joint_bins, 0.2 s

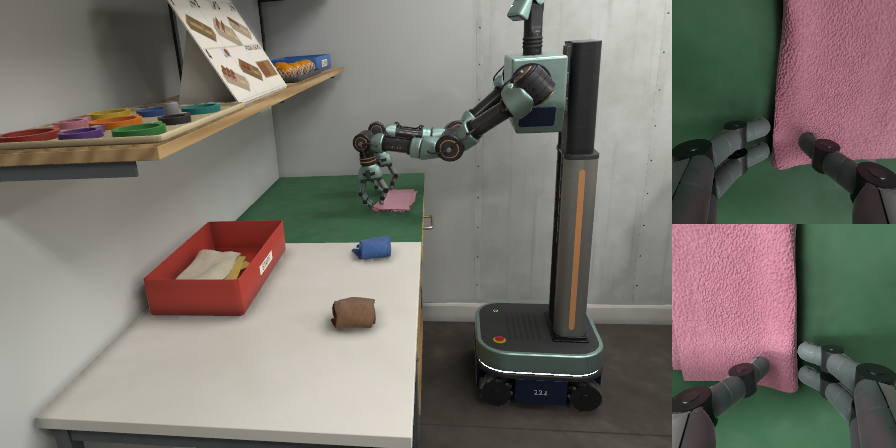R joints 43 -13 57 -6 -107 7, 593 -107 31, -12 5 -99, 99 2 -12, 23, tips 0 -21 145, 12 20 146, -12 20 147. L joints 48 -14 49 -6 -104 6, 607 95 31, -12 -4 -99, -99 7 12, 24, tips 0 21 145, 12 -20 146, -12 -20 146. Torso joints 672. Base. Camera 301 2054 630, 22 -92 -32, -98 -21 -7

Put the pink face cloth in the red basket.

127 128 129 128 128 128 49 128 128 128 128 128 128 128 128 128 127 128 128 128 129 128 49 128 128 128 128 128 128 128 128 128 128 128 128 128
